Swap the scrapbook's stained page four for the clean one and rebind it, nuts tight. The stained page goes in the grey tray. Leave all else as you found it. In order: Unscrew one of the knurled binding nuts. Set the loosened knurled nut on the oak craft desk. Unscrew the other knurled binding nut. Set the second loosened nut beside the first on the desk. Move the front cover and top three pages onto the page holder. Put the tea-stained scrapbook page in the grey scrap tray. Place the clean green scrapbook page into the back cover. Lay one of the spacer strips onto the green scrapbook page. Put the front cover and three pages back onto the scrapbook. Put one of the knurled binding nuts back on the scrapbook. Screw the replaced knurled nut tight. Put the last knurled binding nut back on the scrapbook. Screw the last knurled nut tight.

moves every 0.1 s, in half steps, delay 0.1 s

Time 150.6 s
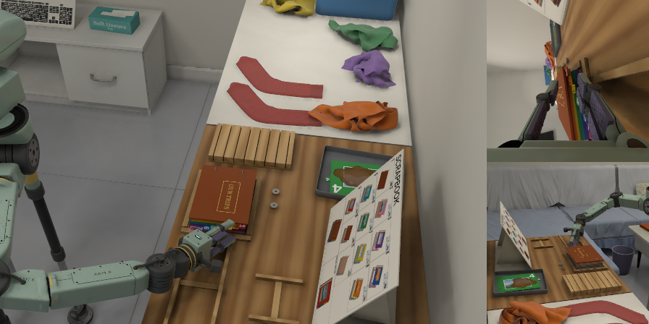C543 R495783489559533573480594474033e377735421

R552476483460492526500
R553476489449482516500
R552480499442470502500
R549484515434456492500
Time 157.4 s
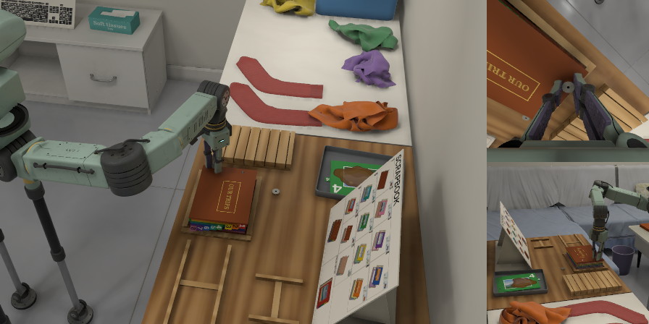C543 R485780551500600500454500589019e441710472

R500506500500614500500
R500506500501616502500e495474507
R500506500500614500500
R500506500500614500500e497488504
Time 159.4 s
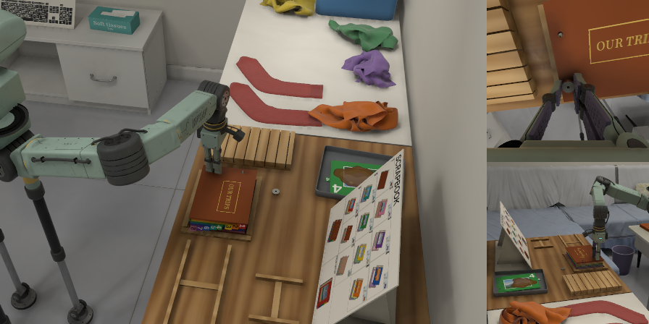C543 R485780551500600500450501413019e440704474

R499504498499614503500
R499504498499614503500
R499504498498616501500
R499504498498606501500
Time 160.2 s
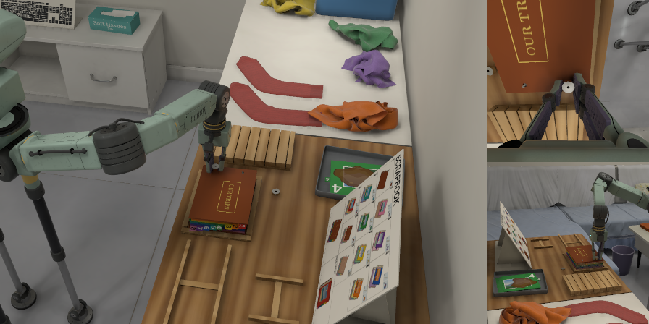C543 R485780551500600501402500520019e438699475

R498504501498498501510
R498504501498490501500
R499504498500452500500
R500500500500412500500
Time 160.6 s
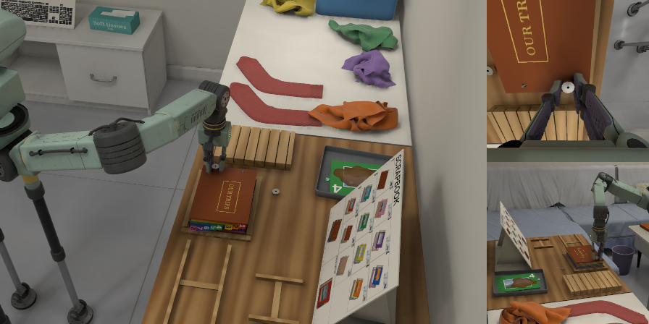C543 R485780551500600500401500513026e439700475

R500500500500390500500
R501500502500384500500
R500500500500384500500
R500500500500388500500
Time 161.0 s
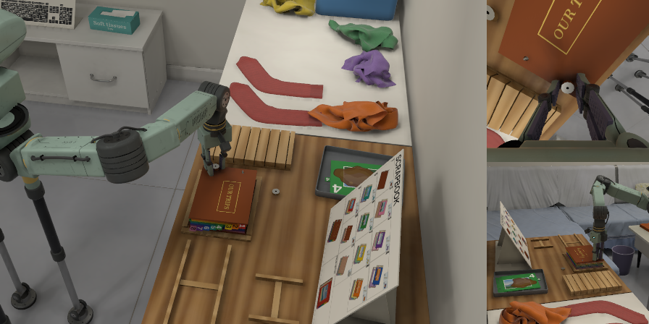C543 R485780551500600500421500439029e440705473

R500500500500386500500e507534492
R500500500500386500500
R500500500500386500500
R500500500500386500500
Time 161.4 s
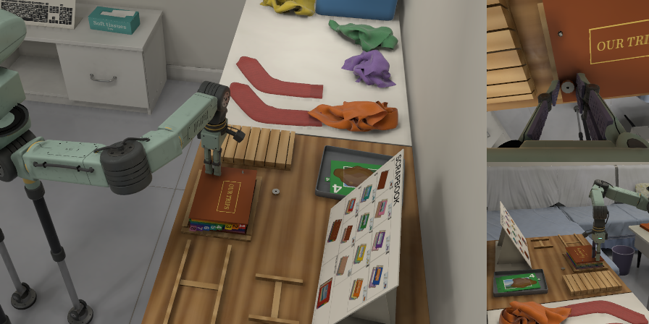C543 R485780551500600500491500400029e441711472

R500502500500384500500
R500502500500384500500
R500500500502384499500
R500500500500388500500
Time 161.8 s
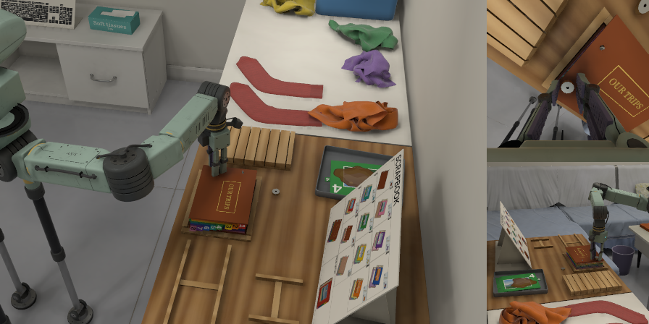C543 R485780551500600500568500426029e442716471

R500500500500384500500
R500500500500384500500
R499500498500386500500
R500500500500386500500
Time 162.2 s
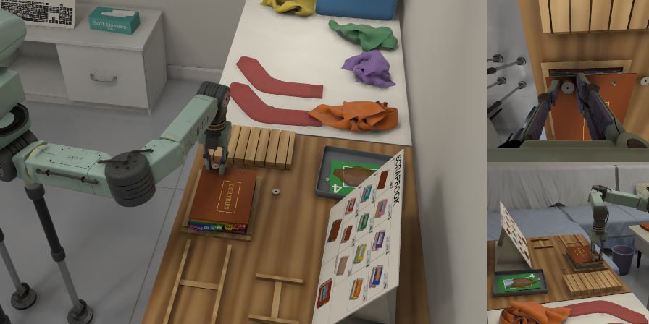C543 R485780551500600500600500502029e442719471

R501500502502388499500
R500500500502388499500
R499500498500386500500
R500500500499386498500
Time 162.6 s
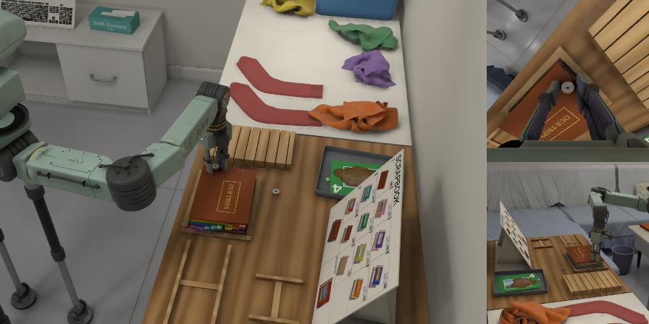C543 R485780551500600501567500574029e443721470

R501500502499384498500
R500500500500386500500
R500500500500386500500
R500502500500388500500
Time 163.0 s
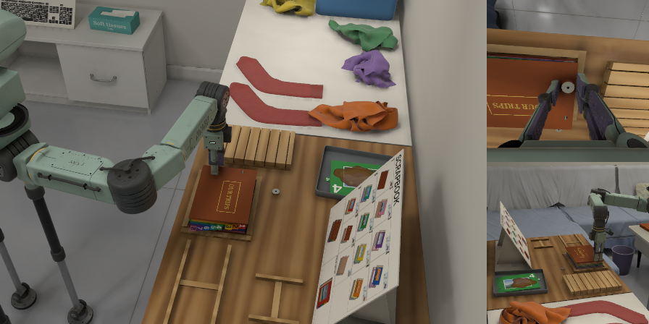C543 R485780551500600500489500599029e443724470

R500502500500386500500
R500500500500392500485
R500500500500434500500
R500500500500484500500
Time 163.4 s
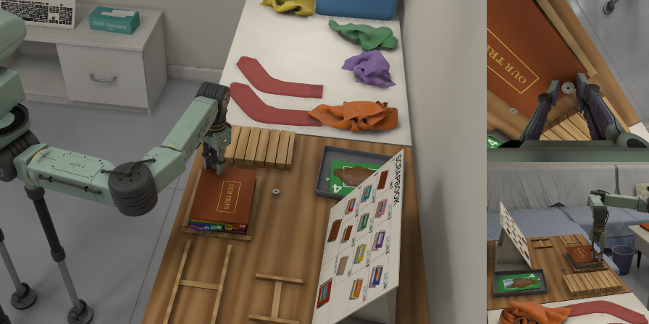C543 R485780551500600500423499564028e443725471

R500500500500544500500
R500500500500590500500
R500500500500612500500e500498500
R500500500500612500500
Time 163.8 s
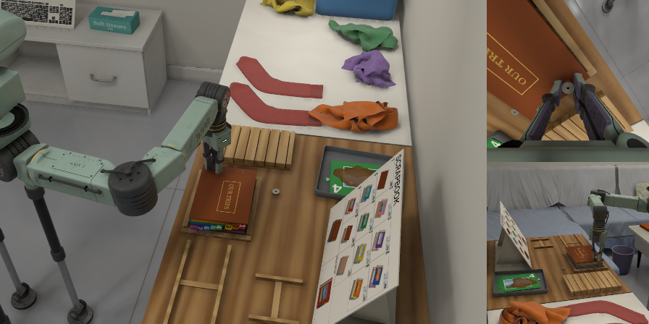C543 R485781551500600500453499588019e443724470

R500500500500612500500
R500500500500614500500
R500498500498614501500
R500498500498616501500
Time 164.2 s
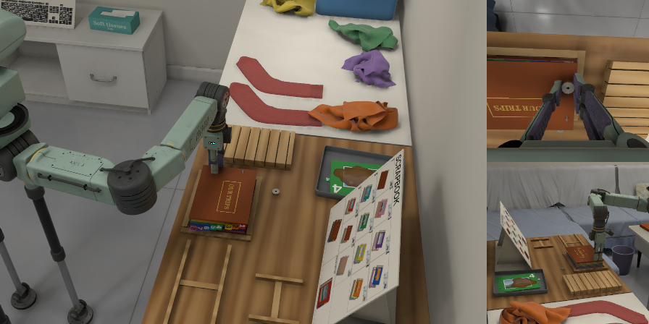C543 R485781551500600500533500594019e443722471

R500498500500614500500
R502498499500612500500
R502498499500612500500
R501498497500616500500
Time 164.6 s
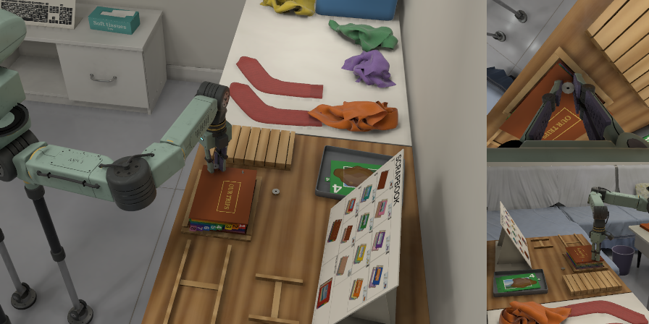C543 R485781551500600500592500539019e442719471

R499498498500614500500
R499498498500614500500
R499498498498616501500
R499498498498616501500
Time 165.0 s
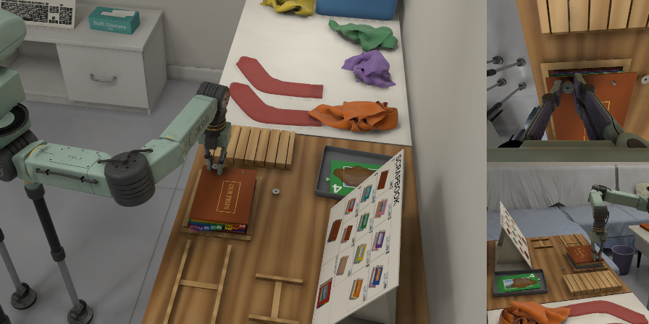C543 R485781551500600500591500458019e442716471

R499498498500612500500
R499498498500616500500e496486502
R499498498501614502500
R499498498501612502500
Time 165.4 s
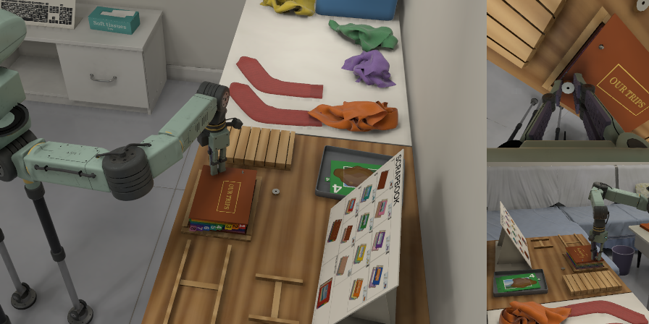C543 R485781551500600500529500404019e441713472

R499498498498614501500
R499498498498614501500
R499498498500614500500
R500498500500614500500
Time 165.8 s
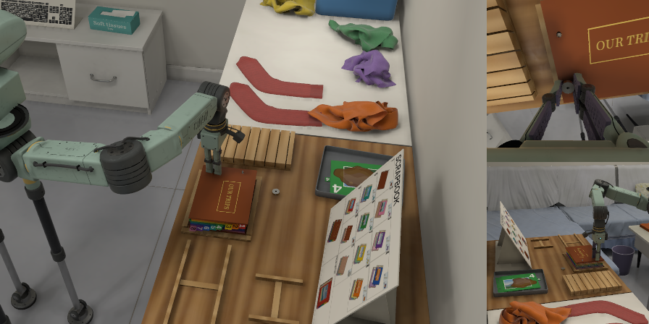C543 R485781551500600500449500414019e440707473

R500498500501614502500
R500498500500614500500
R500498500498614501500e496478509
R500498500500604500500
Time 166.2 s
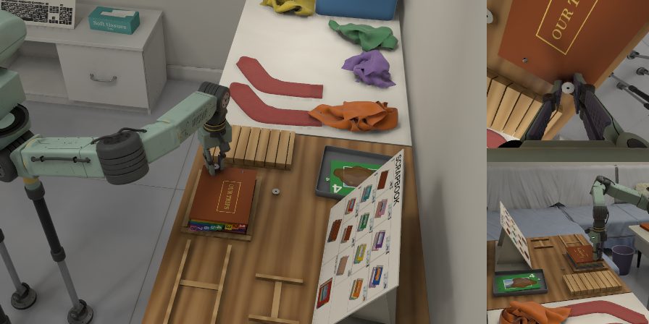C543 R485781551500600500402500480019e439702474

R500498500500566500500
R500498500500526500500
hold
hold
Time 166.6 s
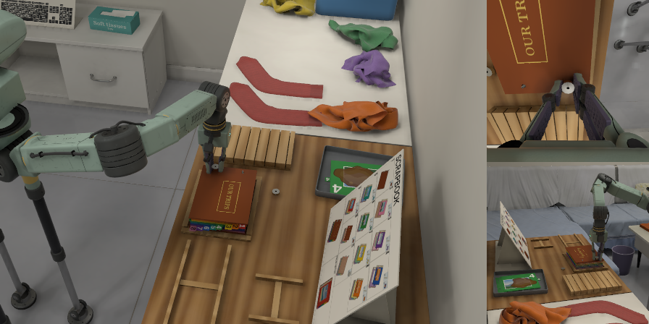C543 R485781551500600500402500519019e439700475

hold
hold
R500496500
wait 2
R500496500500500500510
R500496500500492500500
R500496500500452500500
R500500500500410500500
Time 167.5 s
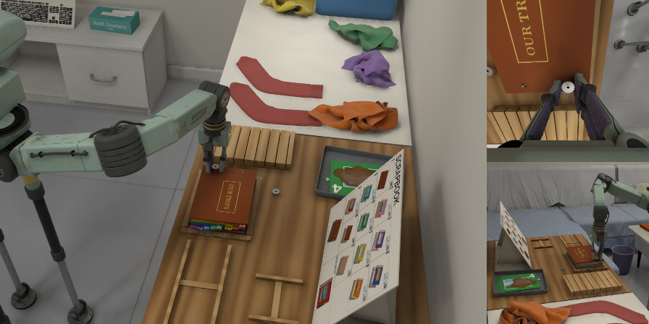C543 R485780551500600500401500513028e439701475

R500502500500392500500
R498502501500386500500
R500500500500386500500
R500500500500386500500
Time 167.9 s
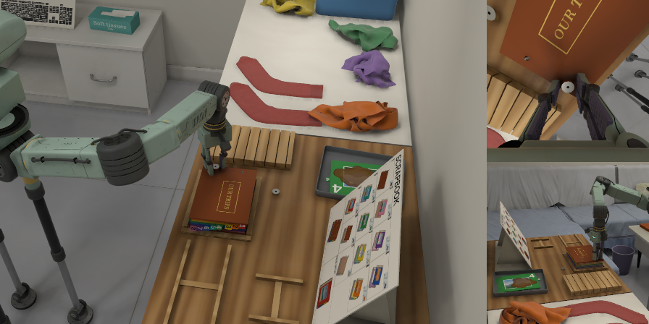C543 R485780551500600500420500440029e440706473

R500500500500384500500
R500500500500384500500
R500500500500388500500
R500500500500386500500
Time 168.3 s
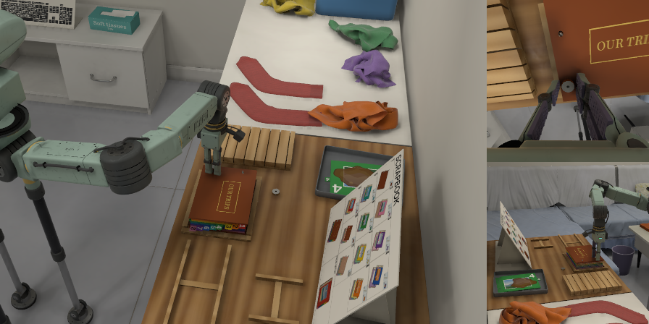C543 R485780551500600500492500400029e441711472

R500502500500386500500
R500502500500386500500
R500500500502388499500
R500500500502388499500
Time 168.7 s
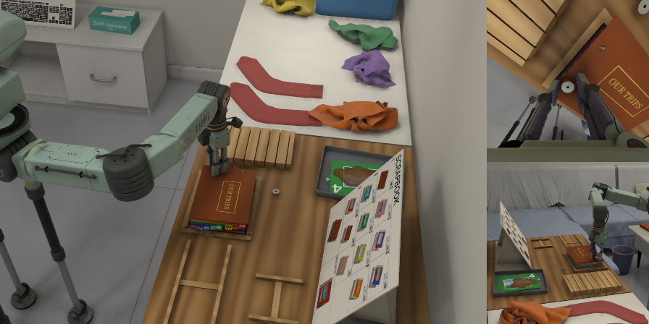C543 R485780551500600500568500427029e442715471

R500500500499386498500
R500500500499384498500
R500500500500384500500
R499500498500386500500
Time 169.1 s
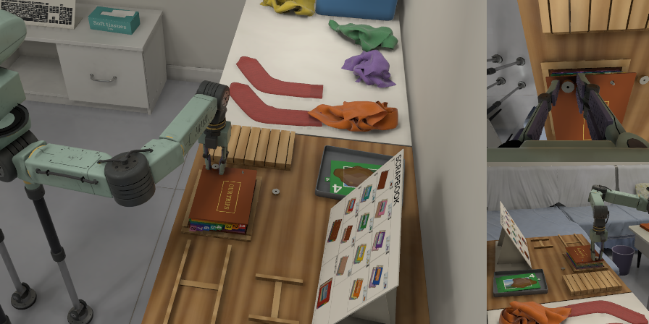C543 R485780551500600500600500500029e442719471

R500500500500384500500
R500500500500384500500
R500500500500386500500
R500500500500388500500
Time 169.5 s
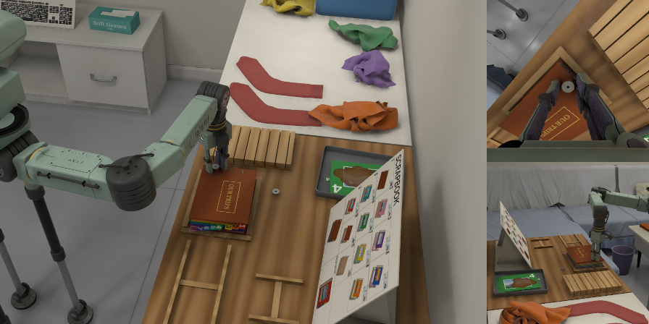C543 R485780551500600500567500575029e443721471

R500500500500384500500
R500500500500386500500
R500500500500386500500
R500500500499386498500
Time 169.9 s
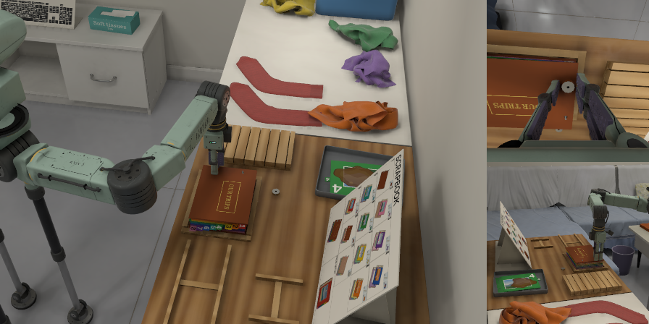C543 R485780551499600500490500599029e443724471

R500500500499386498500
R500500500500392500485
R500500500500434500500
R500500500500484500500
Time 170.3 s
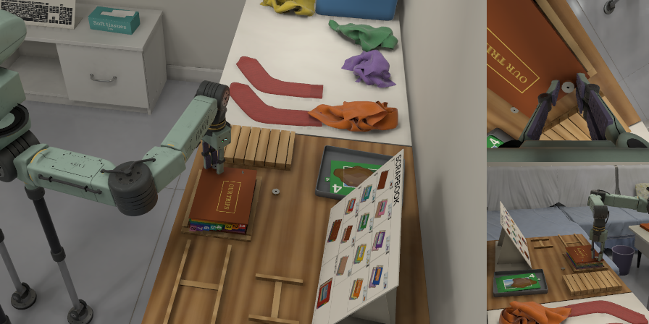C543 R485780551500600500423500564024e443725471

R500500500500542500500
R500500500500588500500e499498498
R500500500500610500500
R501500502500614500500
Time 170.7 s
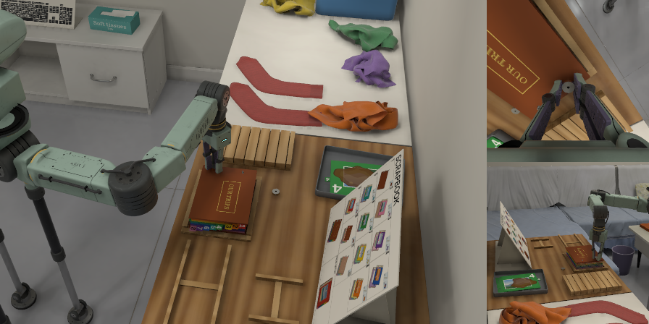C543 R485780550500600500452500588019e443724471

R501500502500616500500
R501500502500616500500
R500500500500616500500
R500500500500614500500
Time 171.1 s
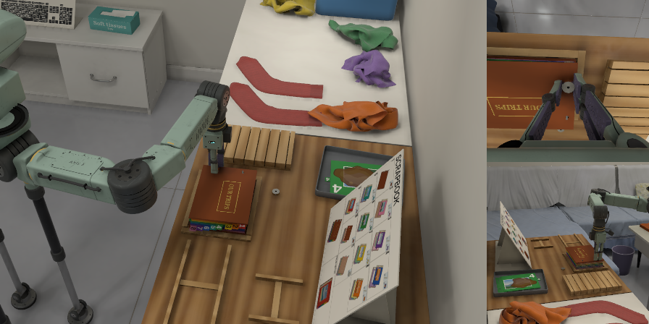C543 R485780551500600500533500594019e443722471

R500500500500616500500
R502500499500614500500e499496498
R502500499500614500500
R502500499500616500500
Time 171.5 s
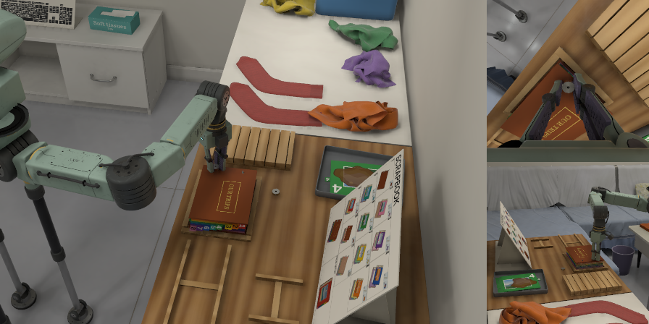C543 R485780551500600500592500539019e443720471

R502500499500612500500
R502500499500614500500
R501500497500614500500
R501500497498616501500
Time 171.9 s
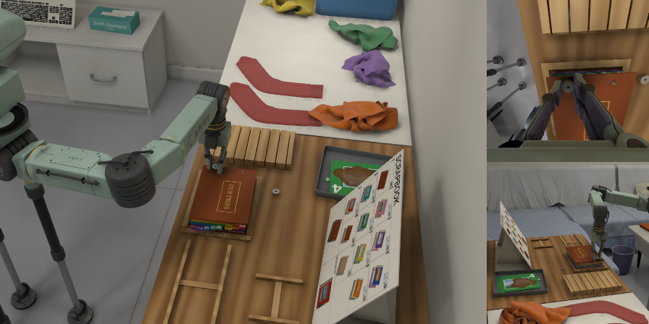C543 R485780551500600501591500458019e442717471

R501500497498612501500
R499500498500616500500
R499500498500614500500
R499500498498616501500
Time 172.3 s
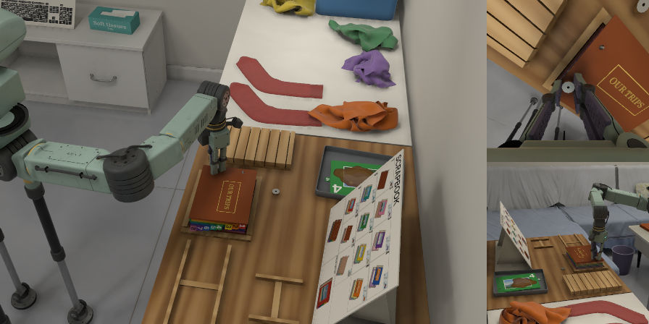C543 R485780551500600501530500405019e441713471

R499500498499616503500
R499500498500614500500
R499500498500614500500
R499500498498614501500
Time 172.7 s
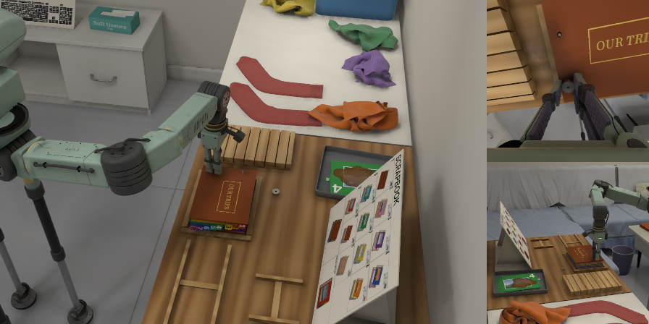C543 R485780551500600500449501414019e441708472

R499498498499614503500
R497498499500614500500
R497498499500616500500
R498498501500606500500
